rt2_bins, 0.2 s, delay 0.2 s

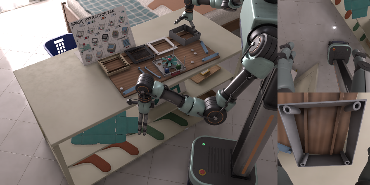R 397 -662 83, 5 4 -100, 77 -63 1, 126, tips 0 -102 126, 12 101 129, -12 101 130. L 512 317 193, 0 0 -100, 0 -100 0, 126, tips 0 75 145, 12 -74 147, -12 -74 147. Base. Camera 354 1119 1214, 16 -68 -71, -98 -21 -2

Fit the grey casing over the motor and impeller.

0 128 129 123 128 128 128 0 128 128 128 128 128 128 128 128 128 128 128 128 128 128 128 0 128 128 128 128 128 128 128 128 128 128 128 128
